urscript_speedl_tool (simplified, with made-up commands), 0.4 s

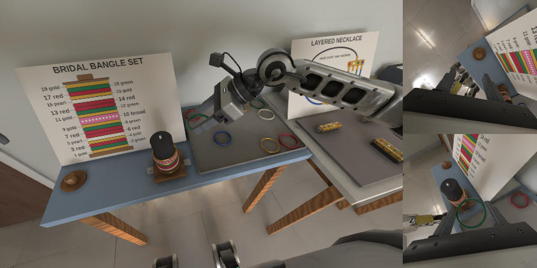R -6 283 306, -71 71 5, 7 0 100, 67. L -410 225 162, 0 100 0, 56 0 83, 60. Base. Head -11 48. Camera 452, 0 75 67, 100 0 0

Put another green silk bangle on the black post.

right: speedl(in_tool([0.140, -0.098, 0.112, 0.10, 0.00, -0.09]), a=5)
right: rq_move(111)
left: speedl(in_tool([0.000, 0.000, 0.000, 0.00, 0.00, 0.00]), a=5)
left: rq_move(116)
set_base([0.000, 0.000, 0.000])
set_head([0.00, 0.00])
